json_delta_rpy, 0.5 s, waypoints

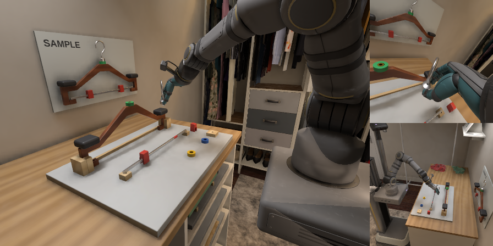R 553 -36 1018, 42 18 -89, 60 -79 12, 21, tips 12 24 104, 18 55 105, 4 60 104. Base. Camera 163 520 1166, 45 -83 -33, -88 -48 0

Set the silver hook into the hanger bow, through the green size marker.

{"arm": {"position": {"x": 61.6, "y": 62.7, "z": 42.6}, "rotation": {"roll": -2.0, "pitch": -3.4, "yaw": -24.2}, "grip": 0.08, "thumb": {"thumb_x": 1.6, "thumb_y": 8.8, "thumb_z": -2.5}, "index": {"index_x": -0.4, "index_y": -8.6, "index_z": -2.7}, "middle": {"middle_x": 0.0, "middle_y": 0.7, "middle_z": 0.0}}, "base": {"forward": -0.1, "left": -0.2, "turn_left": 0.0}}
